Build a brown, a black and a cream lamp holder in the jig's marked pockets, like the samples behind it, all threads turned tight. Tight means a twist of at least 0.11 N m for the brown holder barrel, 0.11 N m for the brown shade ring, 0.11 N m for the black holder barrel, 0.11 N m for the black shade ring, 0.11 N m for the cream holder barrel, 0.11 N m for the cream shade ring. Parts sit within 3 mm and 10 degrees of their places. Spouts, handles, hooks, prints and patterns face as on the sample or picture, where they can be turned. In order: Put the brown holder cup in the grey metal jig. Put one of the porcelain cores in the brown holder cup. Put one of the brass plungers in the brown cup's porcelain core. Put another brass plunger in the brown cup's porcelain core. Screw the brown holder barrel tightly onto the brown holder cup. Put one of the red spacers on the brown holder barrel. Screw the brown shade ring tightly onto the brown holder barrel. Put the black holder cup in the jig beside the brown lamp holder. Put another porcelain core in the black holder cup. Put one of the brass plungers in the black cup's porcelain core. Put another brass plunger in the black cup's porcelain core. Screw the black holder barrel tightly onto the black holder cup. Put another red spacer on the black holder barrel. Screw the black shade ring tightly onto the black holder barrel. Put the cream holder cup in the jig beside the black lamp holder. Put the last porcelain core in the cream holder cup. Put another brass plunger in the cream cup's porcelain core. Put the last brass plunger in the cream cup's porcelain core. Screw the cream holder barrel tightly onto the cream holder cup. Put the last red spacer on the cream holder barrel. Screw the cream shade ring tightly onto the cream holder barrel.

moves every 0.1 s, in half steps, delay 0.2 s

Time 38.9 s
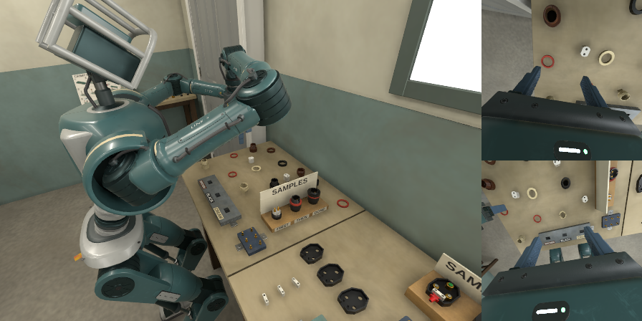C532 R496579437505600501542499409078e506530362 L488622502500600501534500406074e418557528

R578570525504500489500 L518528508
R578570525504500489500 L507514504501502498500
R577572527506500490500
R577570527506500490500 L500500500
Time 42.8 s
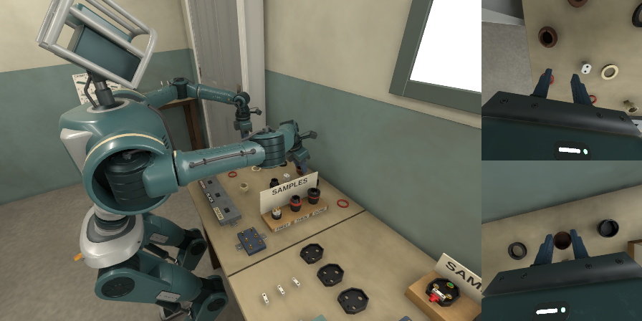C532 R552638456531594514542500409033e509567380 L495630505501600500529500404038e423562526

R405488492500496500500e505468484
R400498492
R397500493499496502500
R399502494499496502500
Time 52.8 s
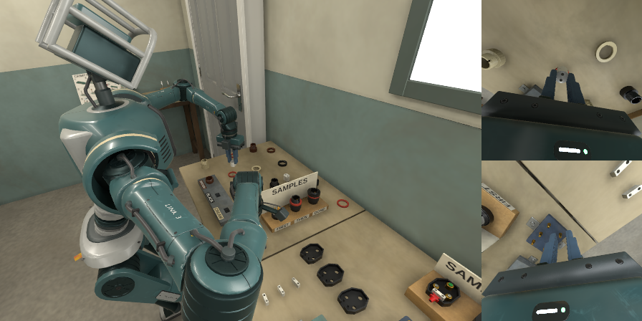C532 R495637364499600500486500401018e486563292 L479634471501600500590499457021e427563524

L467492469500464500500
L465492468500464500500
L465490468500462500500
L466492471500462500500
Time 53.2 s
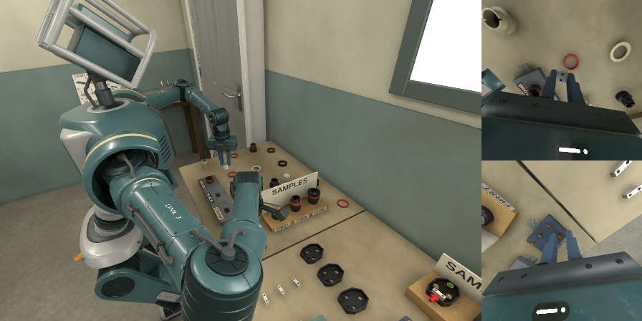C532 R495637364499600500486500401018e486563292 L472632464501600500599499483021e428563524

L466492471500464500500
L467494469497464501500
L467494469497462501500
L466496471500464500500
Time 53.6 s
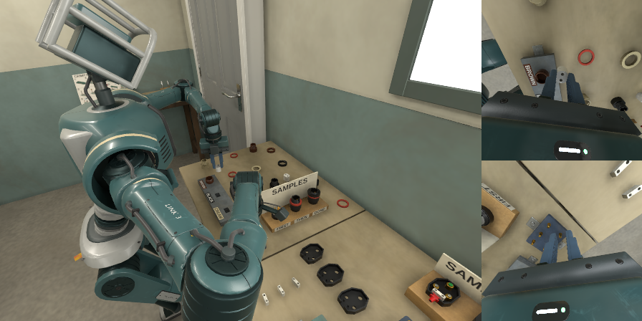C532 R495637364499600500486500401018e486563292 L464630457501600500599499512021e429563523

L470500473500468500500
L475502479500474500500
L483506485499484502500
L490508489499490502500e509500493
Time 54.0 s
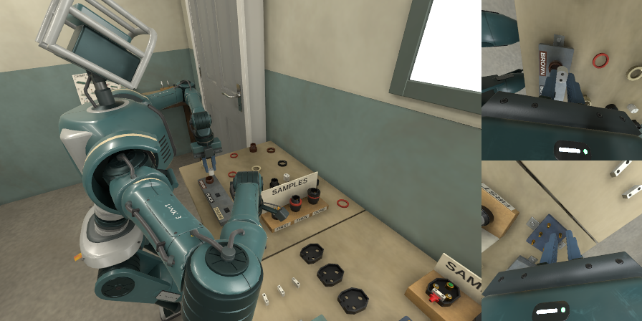C532 R495637364499600500486500401018e486563292 L457629451501600499593499537021e431564521

L494506494
hold
hold
hold
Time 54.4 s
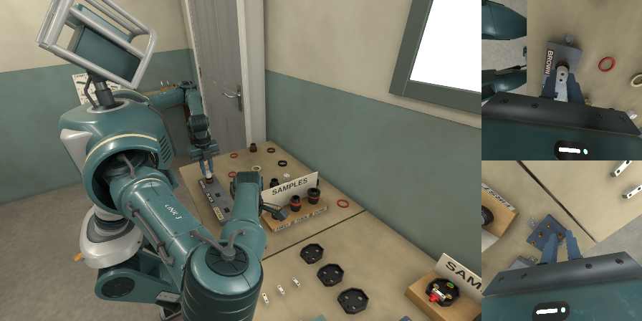C532 R495637364499600500486500401018e486563292 L455630449500600499590500543021e433565520

L500502500
L502506501
L502508501
L500510500501500498500
L500510500
L500510500
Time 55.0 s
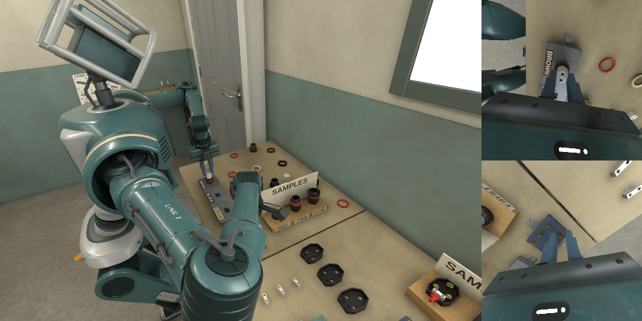C532 R495637364499600500486500401018e486563292 L456631449500600499590500543021e433565520

L500510500
L500510500
L500510500
L501510498
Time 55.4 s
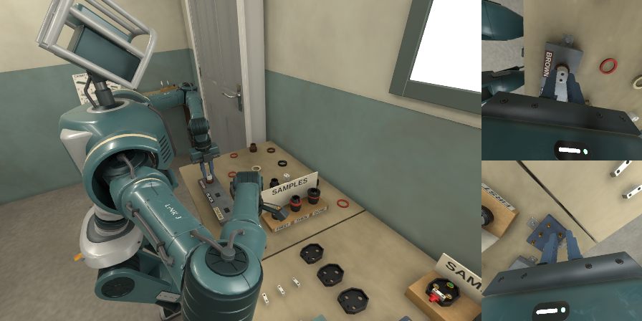C532 R495637364499600500486500401018e486563292 L456634449501600500590499543021e433567520

L500510500
L500510500
hold
hold
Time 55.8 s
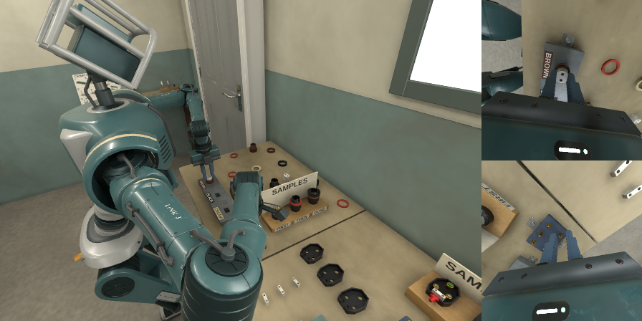C532 R495637364499600500486500401018e486563292 L456636449501600500590499543021e433568520

L500502500500500500511
hold
hold
hold
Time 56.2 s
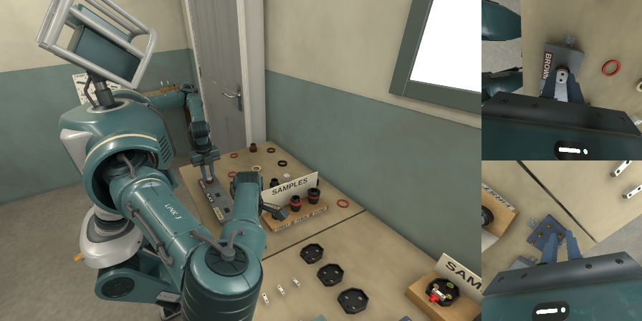C532 R495637364499600500486500401018e486563292 L455636449501600500590499543022e433568520

R500502500 L500498500500498500524
R500508504 L501484503
R498516508 L508466510500496500500
R499518506 L525464533500490500500
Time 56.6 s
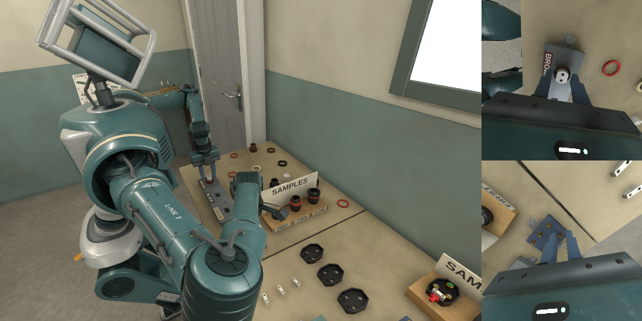C532 R495637364499600500486500401018e486563292 L455637449501600500590499543040e433569520

R501516503 L541472557500486500500
R502512501 L551484572499484502500
R500510500500500500482 L557494580500484500500
L559500581500484500500e468492516
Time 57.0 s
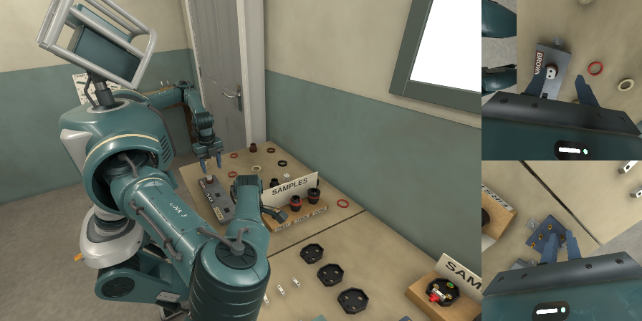C532 R495641365499600500486500401018e488564294 L461630456501600500587499549056e428564523

L557502580500482500500e478494510
L557502580500482500500e484500507
L557504580500484500500e491500504
L557502580501484498500
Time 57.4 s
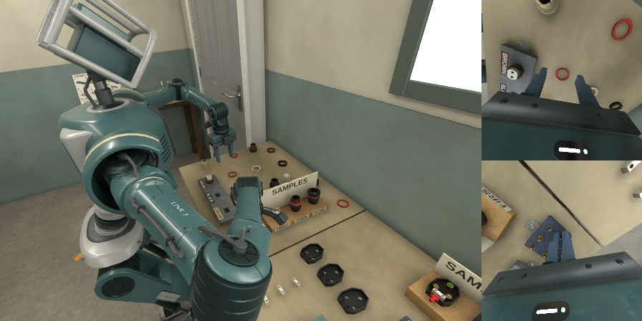C532 R495642365499600500486500401004e489564294 L473629474500600500580500560056e421563527

L559502581501482498500
L559502581501482498500
R500498500 L558502578501484498500
R500480500500502500500 L556504577500484500500
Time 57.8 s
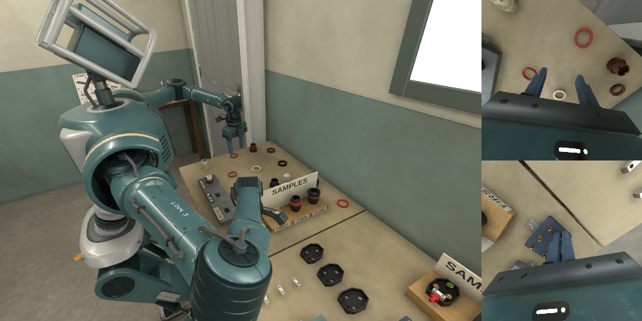C532 R495642365499600500486500401004e489564294 L486630493500600500571500570056e420563527

R500460504 L554506574500484500500
R495446525500504500500e514478515 L547506562501486498500
R489440549500506500500 L538510553503490499500
R486454575500508500500 L525514536503494499500
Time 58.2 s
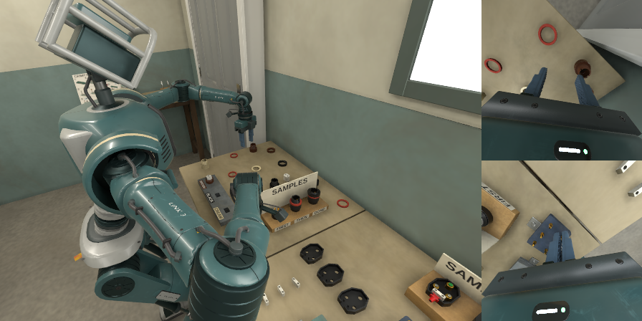C532 R495638366499600500485500401004e488563294 L498631510500600499562501579056e425565525

R483476592500508500500 L515514518501496498500
R481490600500508500500 L507508509
R479496602502510501500e560482619 L502502504
R475498601502510501500e547484621
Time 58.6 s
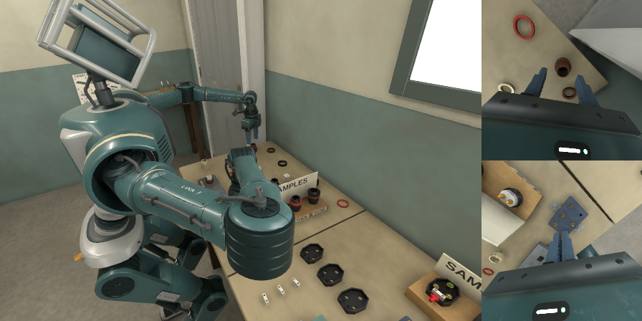C532 R492628381500600499479499402004e501557308 L504634519500600500557500582056e430567522

R470498598502508501500e535490618
R465498595502508501500
R459496594500508500500
R453496591501508498500
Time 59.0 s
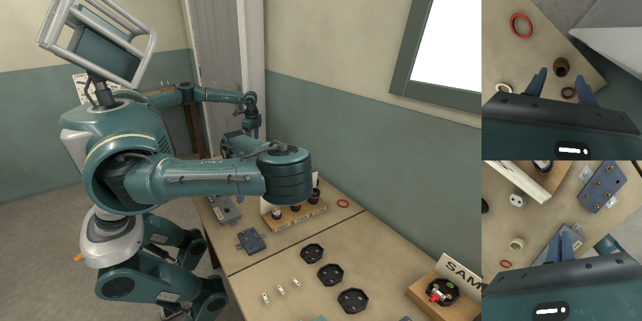C532 R487627403500600499473499404004e512553335 L504634519500600500557499582056e430567522

R446498587503508499500
R442498582502508501500
R438498582502508501500e478498603
R435498578500508500500
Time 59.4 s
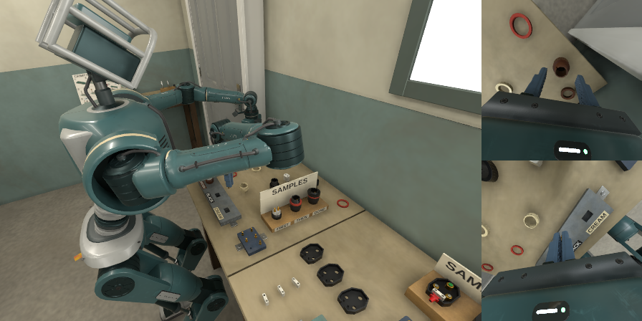C532 R477627423500600499466499406004e513554361 L504634519501600500557499582056e430567522

R438498573500508500500 L500500500
R446502564502508501500
R455506552502506501500
R470512536502504501500
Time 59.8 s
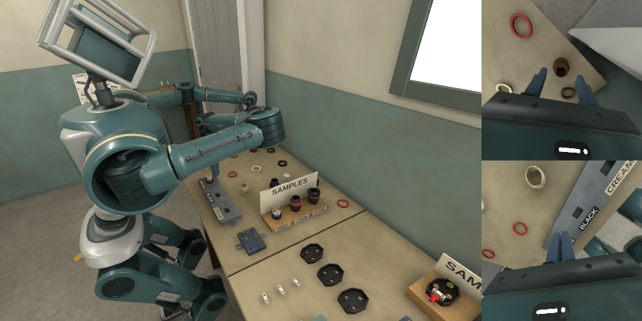C532 R463626441500600499460499408004e507554383 L504634519501600500557499582056e430567522

R483514520
R493508508
hold
R500500500
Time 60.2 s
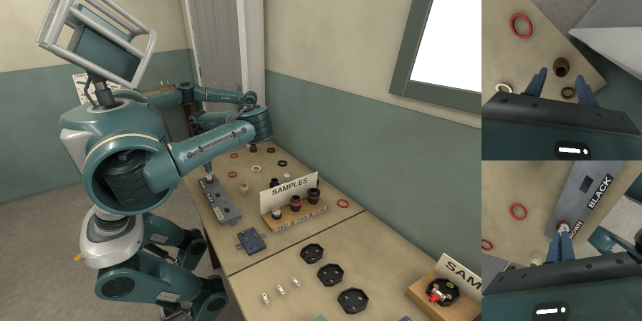C532 R456628449500600499457499410004e502556393 L504634519501600500557499582056e430567522

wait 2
R503504499
R503508499
R501510498
R500510500
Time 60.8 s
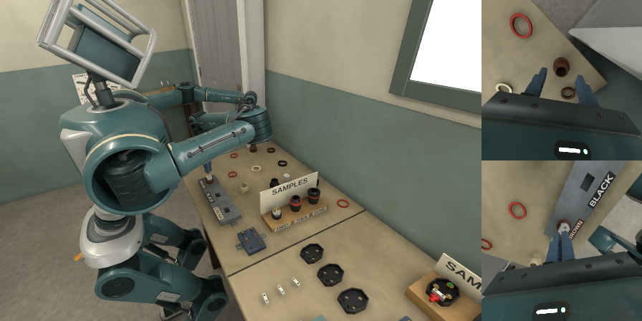C532 R456629449500600500457500410004e502557393 L504634519501600500557499582056e430567522

R500508500
R500508500
R500510500
R500510500
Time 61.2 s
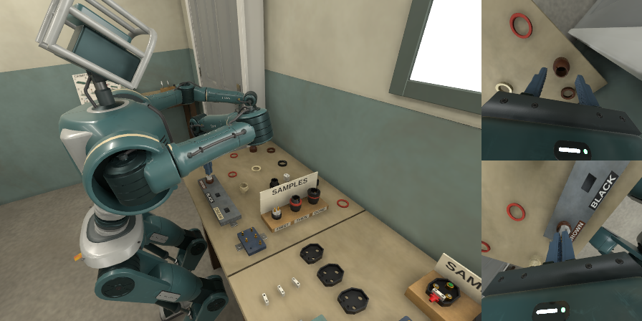C532 R456631449500600500457500410004e502558393 L504634519501600500557499582056e430567522

R500510500
R500508500
R500504500
hold
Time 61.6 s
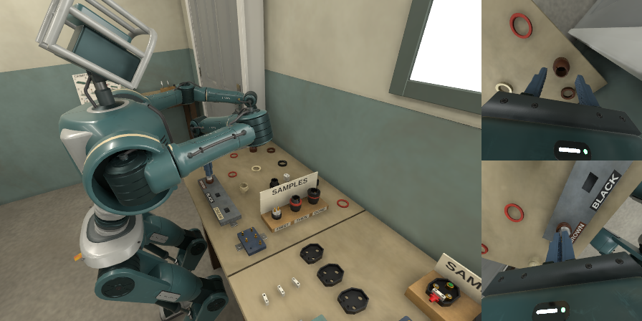C532 R456633449500600500457500410004e502559394 L504634519501600500557499582056e430567522

hold
R500500500
hold
hold
hold
R500500500500500500514
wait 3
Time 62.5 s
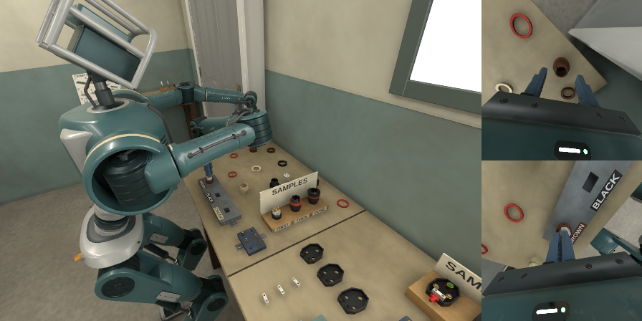C532 R456633449500600500457500410004e502559394 L504634519501600500557499582056e430567522

R500492500
R502474497500504500500
R510462483498510499500
R528464452498520499500
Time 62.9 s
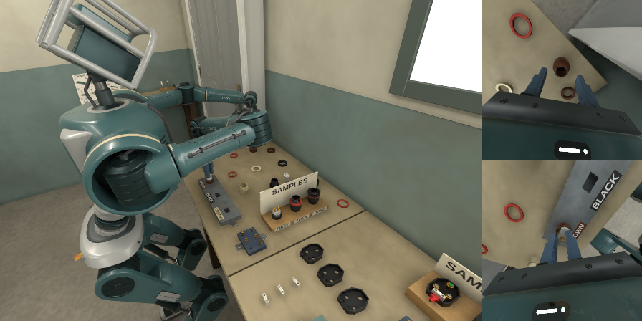C532 R456633449500600500457500410018e502559394 L504634519501600500557499582056e430567522

R544476426500528500500
R552492412500532500500
R553502406500532500500
R553506406500532500500
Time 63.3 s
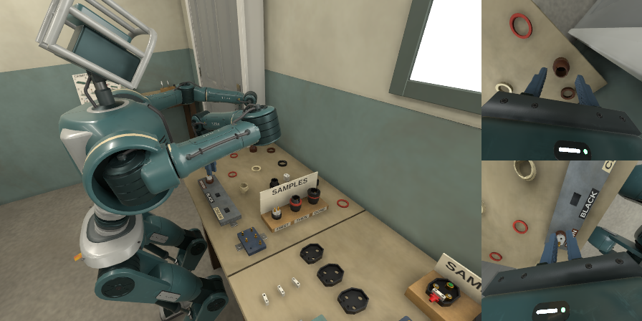C532 R461626440500600499445500417018e507554383 L504634519501600500557499582056e430567522

R555508407498532499500
R555508407498532499500e508492384
R555508407498532499500
R555508407498532499500
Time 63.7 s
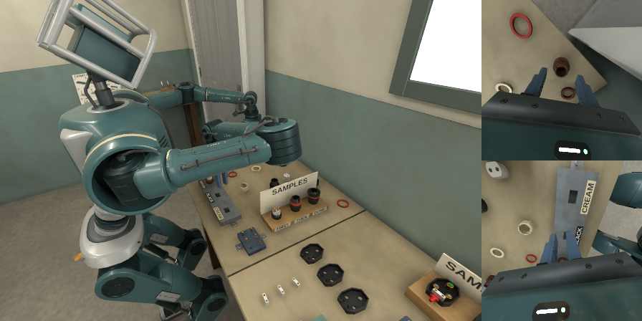C532 R473627419500600500426500433018e514553358 L504634519501600500557499582056e430567522

R553508406499532502500
R552510408500530500500
R551514414498530499500
R543522428498526499500
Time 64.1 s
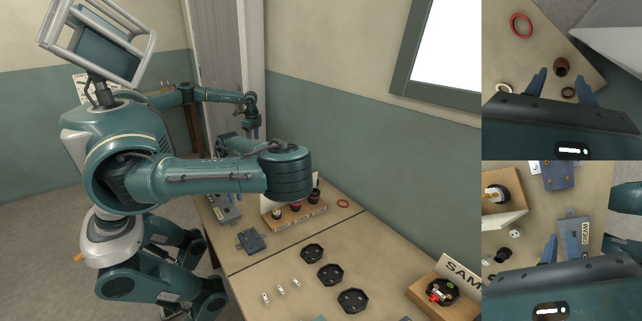C532 R485628398500600500412499453018e511554330 L504634519501600500557499582056e430567522

R533528445497520501500e469512442
R519528467498514499500e483510474
R510524487498508499500e496508491
R502512497e501504498
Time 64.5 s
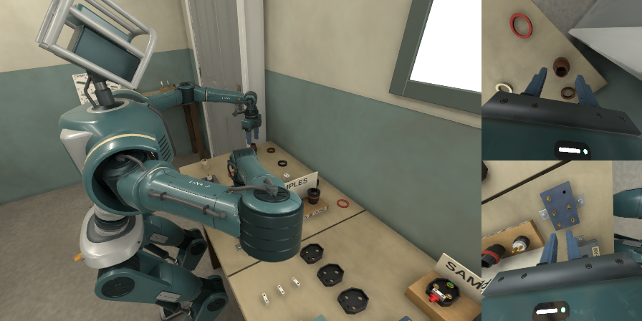C532 R494633382499600499404499471018e502558310 L504634519501600500557499582056e430567522

hold
R500500500
hold
R500504500
